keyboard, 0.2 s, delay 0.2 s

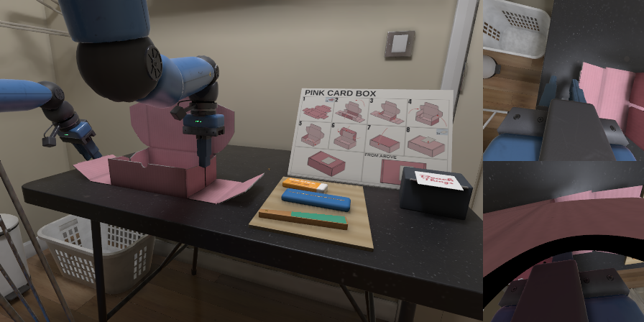R -94 184 680, 0 100 0, 93 0 -36, 0. L -482 216 852, 19 87 46, 93 0 -37, 28. Base. Camera 259, 0 26 97, 100 -1 0

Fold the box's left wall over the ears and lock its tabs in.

L> d10 r19 s5 l3 z21 B 0 0 0.1
